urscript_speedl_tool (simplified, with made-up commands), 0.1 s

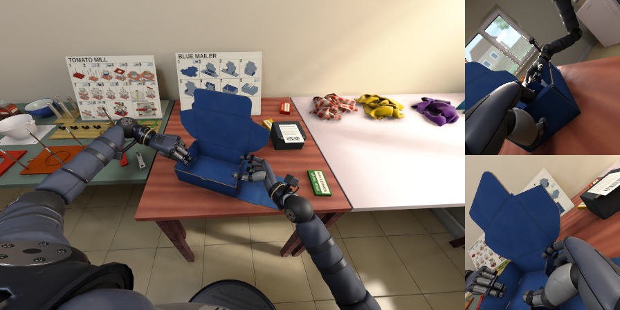R 26 451 371, -94 16 31, 31 -3 95, 44, tips 22 7 125, 17 89 126, 6 44 73, -9 40 64, -21 40 58. L -181 483 419, 51 86 -1, -81 48 35, 3, tips 12 -42 119, 22 -60 124, 5 -61 124, -10 -43 56, -22 -42 51. Base. Camera 524, 0 73 69, 100 0 0

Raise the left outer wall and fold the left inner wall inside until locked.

right: speedl(in_tool([0.000, 0.000, 0.000, 0.00, 0.00, 0.00]), a=5)
right: rq_move(123)
right: set_thumb([0.000, 0.000, 0.000])
right: set_index([0.000, 0.000, 0.000])
right: set_middle([0.000, 0.000, 0.000])
right: set_ring([0.000, 0.000, 0.000])
right: set_little([0.000, 0.000, 0.000])
left: speedl(in_tool([0.013, 0.012, 0.015, -0.40, 0.29, -0.15]), a=5)
left: rq_move(255)
left: set_thumb([0.000, 0.000, 0.000])
left: set_index([0.000, 0.000, 0.000])
left: set_middle([0.000, 0.000, 0.000])
left: set_ring([0.000, 0.000, 0.000])
left: set_little([0.000, 0.000, 0.000])
set_base([0.000, 0.000, 0.00])
